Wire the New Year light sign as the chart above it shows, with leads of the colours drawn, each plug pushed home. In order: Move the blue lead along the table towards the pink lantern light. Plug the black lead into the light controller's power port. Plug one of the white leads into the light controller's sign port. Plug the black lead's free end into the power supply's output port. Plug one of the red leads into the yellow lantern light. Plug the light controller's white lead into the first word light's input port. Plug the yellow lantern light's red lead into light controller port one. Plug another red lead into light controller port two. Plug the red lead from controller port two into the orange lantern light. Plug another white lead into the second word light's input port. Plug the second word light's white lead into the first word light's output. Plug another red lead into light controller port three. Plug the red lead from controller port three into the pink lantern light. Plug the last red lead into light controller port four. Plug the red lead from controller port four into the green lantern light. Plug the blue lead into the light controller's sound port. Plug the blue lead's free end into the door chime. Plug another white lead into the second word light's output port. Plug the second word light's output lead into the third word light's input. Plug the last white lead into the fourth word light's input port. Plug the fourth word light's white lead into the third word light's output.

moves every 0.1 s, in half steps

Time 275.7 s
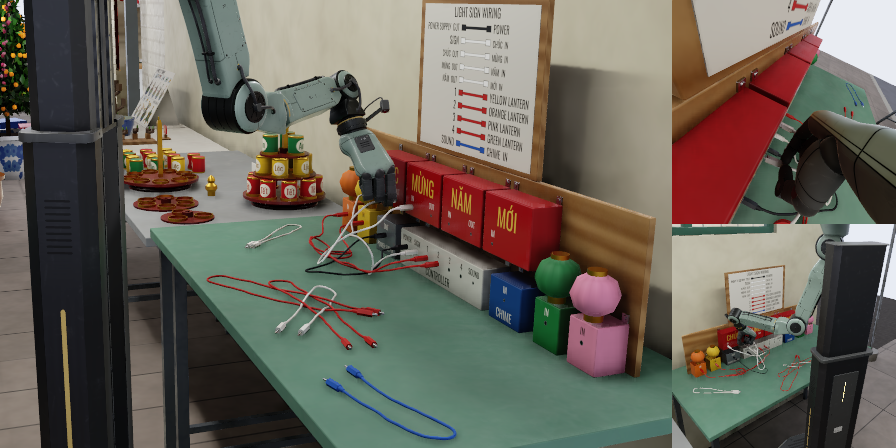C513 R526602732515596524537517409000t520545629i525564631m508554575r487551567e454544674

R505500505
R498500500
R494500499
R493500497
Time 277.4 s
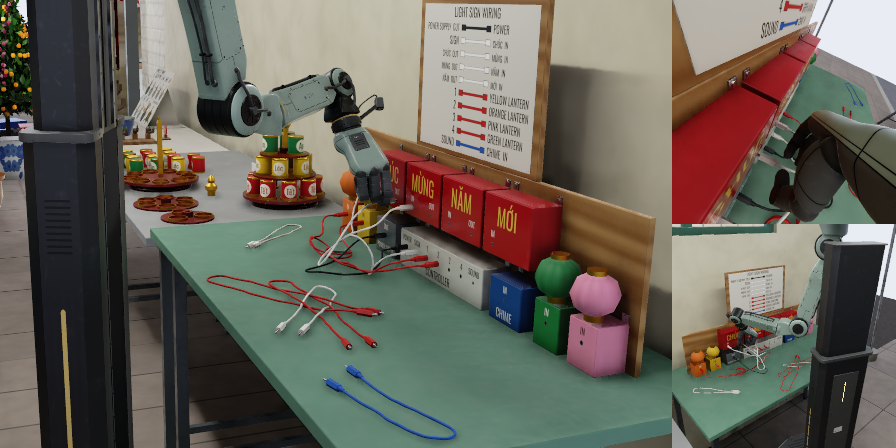C513 R522600731515596524538517409009t522536629i523577631m508552589r487548580e451545671

R461472483i500499500
R465476485
R474484490
R487492494
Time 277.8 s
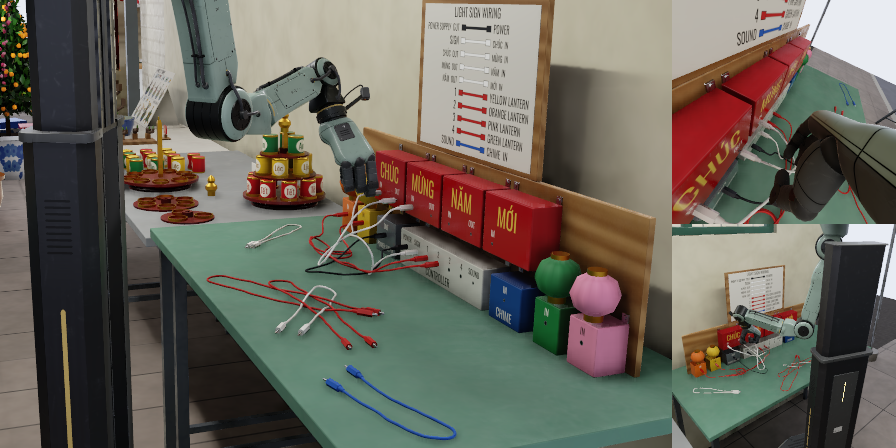C513 R514595727515596524538517409009t522536629i523577631m508552589r487549580e447546666

hold
hold
hold
hold
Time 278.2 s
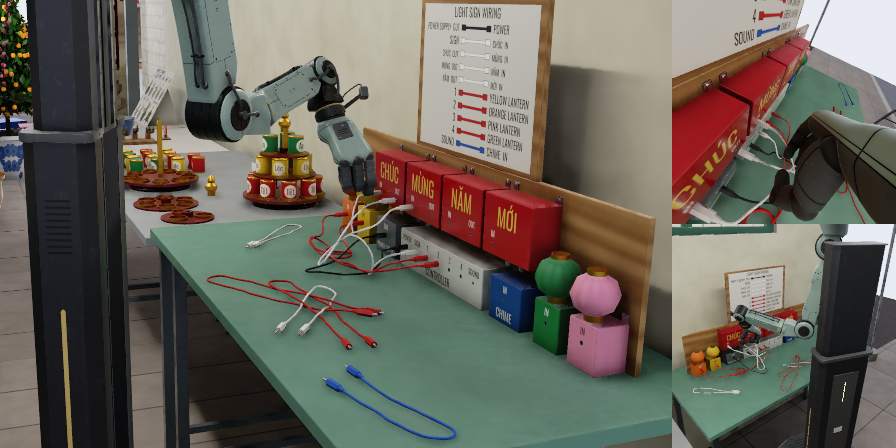C513 R514594727515596524538517409009t522536629i523577631m508552589r487549580e447546666

R511506506
R522512511
R526514512
R528516512
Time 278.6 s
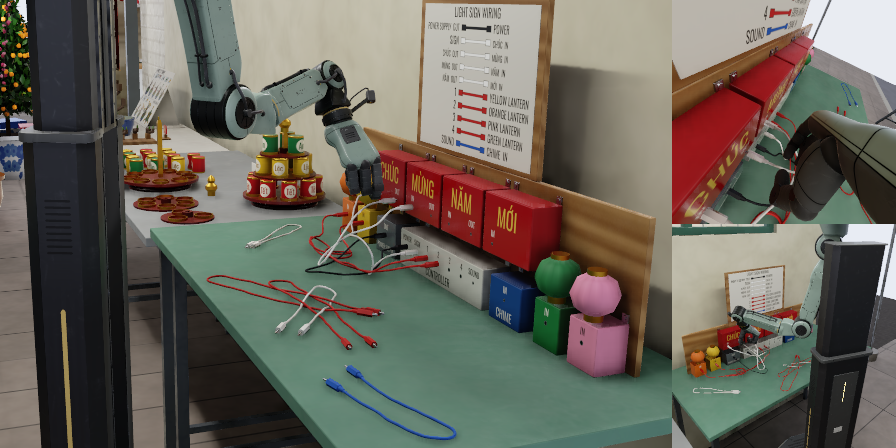C513 R518596729515596524538517409009t522536629i523577631m508552589r487549580e449546669

R528518512
R524518513
R520520509
R517518508
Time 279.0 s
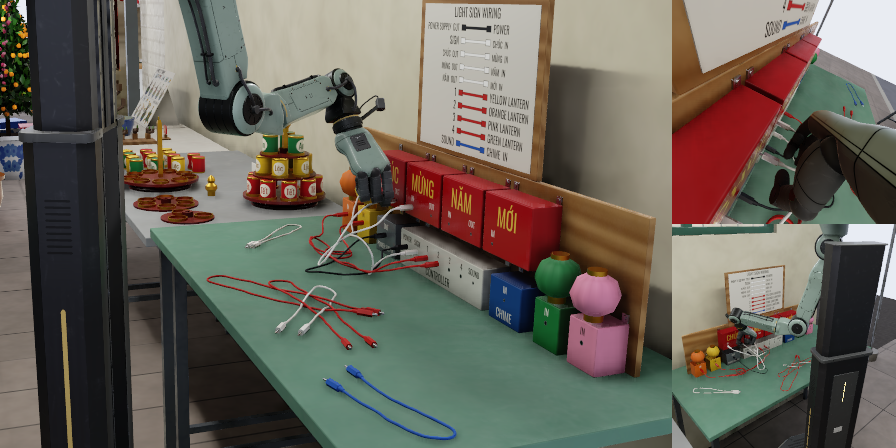C513 R524601732515596524538517409009t522536629i523577631m508552589r487549580e452544673

R510512503
hold
hold
hold
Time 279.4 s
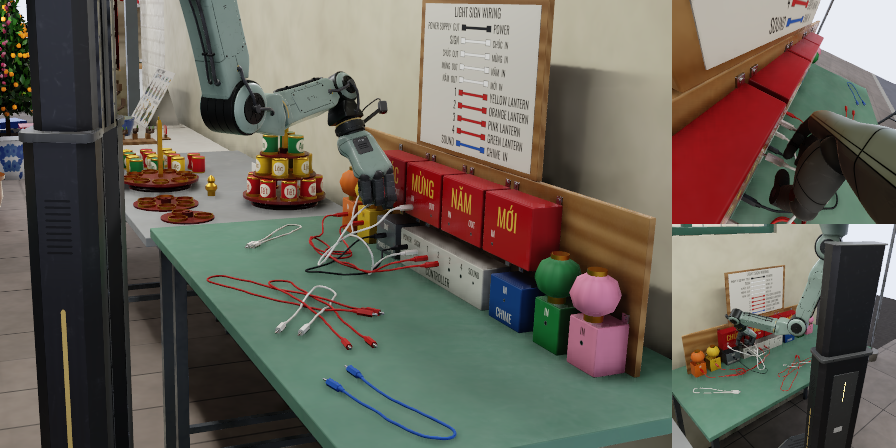C513 R525602732515596524538517409009t522536629i523577631m508552589r487549580e453544673

Rt500501500i500498500
Rt500504500i501495500
Ri501495500
Ri501495500
